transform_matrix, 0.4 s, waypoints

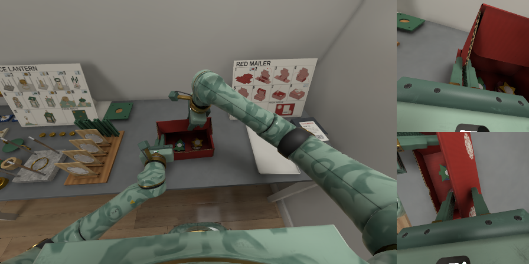R 509 12 161, 20 27 -94, 98 3 22, 35. L 479 138 107, 96 5 -28, 6 -100 1, 5. Base. Head -3 53. Camera 157 -4 571, 60 -3 -80, -5 -100 0
right matrix: -0.091 0.976 0.200 0.509 0.961 0.033 0.274 0.012 0.261 0.217 -0.941 0.161; gripper: 0.035
left matrix: 0.283 0.057 0.957 0.479 0.025 -0.998 0.052 0.138 0.959 0.010 -0.284 0.107; gripper: 0.005
base: 0.000 0.000 0.000
head: -0.052 0.930

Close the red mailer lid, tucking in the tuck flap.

right matrix: -0.087 0.976 0.200 0.509 0.962 0.030 0.272 0.011 0.259 0.216 -0.941 0.159; gripper: 0.034
left matrix: 0.274 0.054 0.960 0.443 0.035 -0.998 0.047 0.136 0.961 0.021 -0.275 0.118; gripper: 0.021
